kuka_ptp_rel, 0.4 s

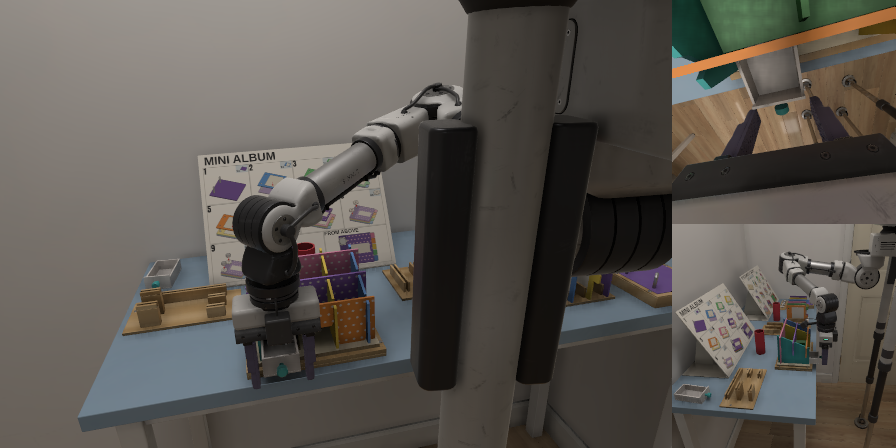R joints -2 100 -101 133 -90 75 126, 377 322 39, -1 0 -100, 14 -99 0, 64. Torso joints 620. Base. Camera -127 257 443, 94 -4 -34, -6 -100 -5

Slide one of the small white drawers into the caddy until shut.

PTP_REL {A1 -0.16, A2 0.04, A3 0.05, A4 0.12, A5 -0.02, A6 0.03, A7 0.28}
GRIP(24.1)
